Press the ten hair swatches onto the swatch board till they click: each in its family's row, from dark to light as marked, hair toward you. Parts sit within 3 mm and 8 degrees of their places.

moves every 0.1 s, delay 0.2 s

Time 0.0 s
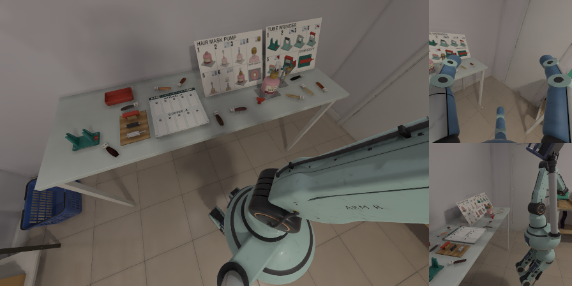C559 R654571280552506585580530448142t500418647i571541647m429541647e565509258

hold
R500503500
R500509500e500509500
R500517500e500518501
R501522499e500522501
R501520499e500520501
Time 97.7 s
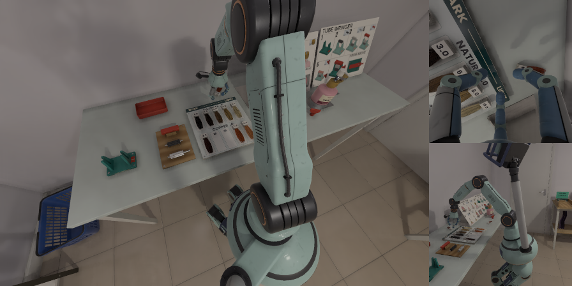C559 R502631407494597522560486579052t500466647i529517646m471517646e522526320

R501500514495544508500
R502500514495543507500
R502501514493544506500
R502500515492545505500
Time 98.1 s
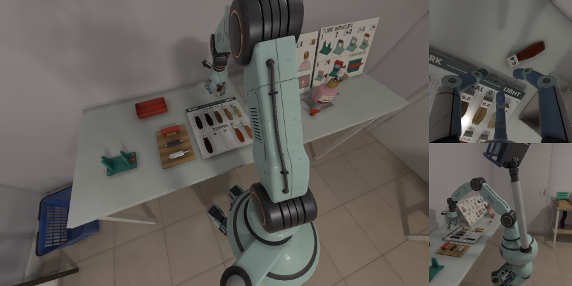C559 R502632413495598518597500525052t500466647i529517646m471517646e521531325

R502500515492545503500
R501501515492544502500
R500502513492539500500
R501503511493533499500
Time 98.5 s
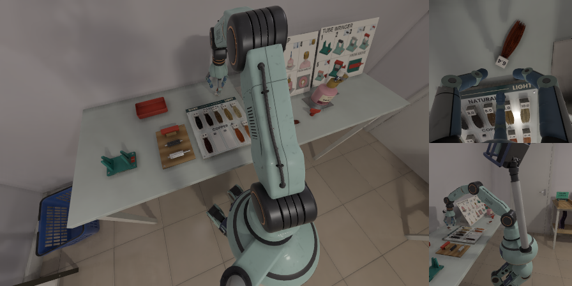C559 R503632420498600508591505458052t500466647i529517646m471517646e521539333

R501507507496520499500
R500511502499507500500
R500508500
R500503500
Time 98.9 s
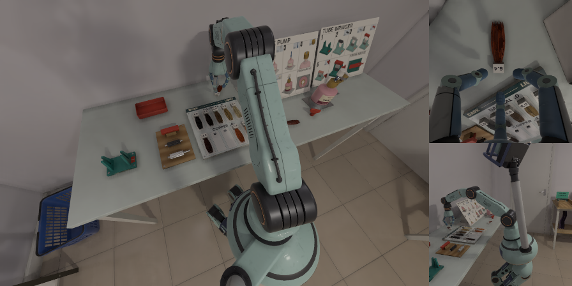C559 R504634423500600500567500426052t500466647i529517646m471517646e521549341

R500501500500500500500
hold
hold
R499505500500499500500
R498512501
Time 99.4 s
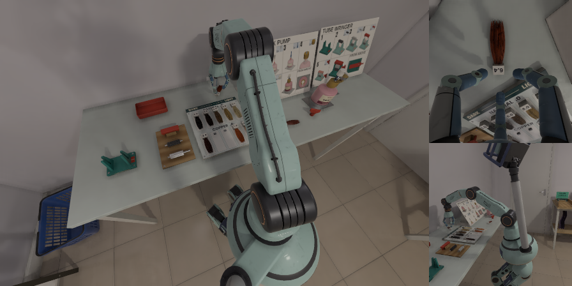C559 R504636423500600500567500426052t500466647i529517646m471517646e521550341

R498518502500498500500
R498520502
R499516501
R500512500
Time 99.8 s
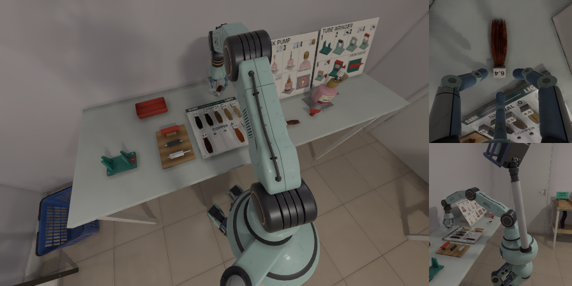C559 R503640424500600500568500427052t500466647i529517646m471517646e520552342

R500506500
hold
hold
R500500500t500506500i495498500m505497500
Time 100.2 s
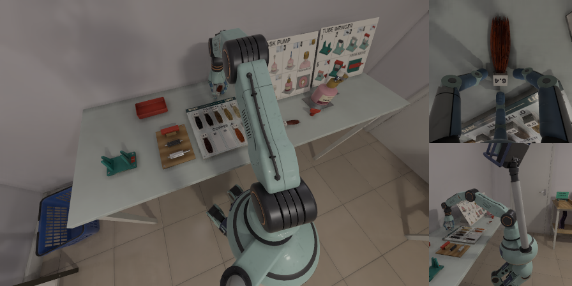C559 R503646424500600500569500427052t500466647i529517646m471517646e520554344

Rt500512500i490495500m510494500
Rt500512500i490495500m510494500
Rt500512500i490494500m510494500
R500499500t500501500i498498500m502499500
R500497500t500506497i492495496m507496496
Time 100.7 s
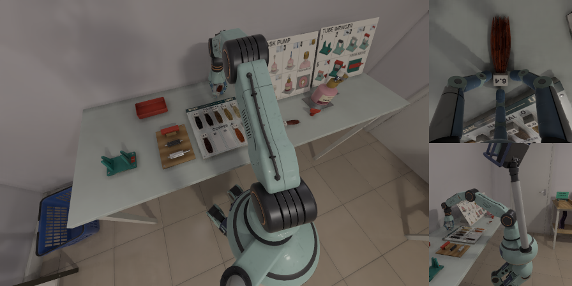C559 R503646424500600500569500427034t500476647i522513646m478512647e520554344

R500493500t500514493i483489490m516491491
R500486500501499500500t500521489i475485484m523487485
R500476498504492501500i478484485m519489488
R500469494507484501500t500514493i485487491m510494494
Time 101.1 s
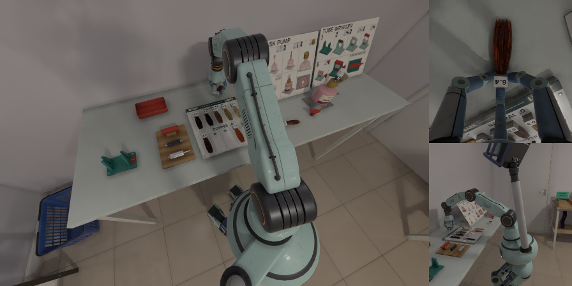C559 R503644424500600500569500427023t500479646i517512646m486508644e520554343

R500471489512474500500t500513494i487487491m509495495
R500479486517465499500
R501485484518461497500t500514493i485486490m511494494
R501488482518459494500t500516492i483484488m513493492
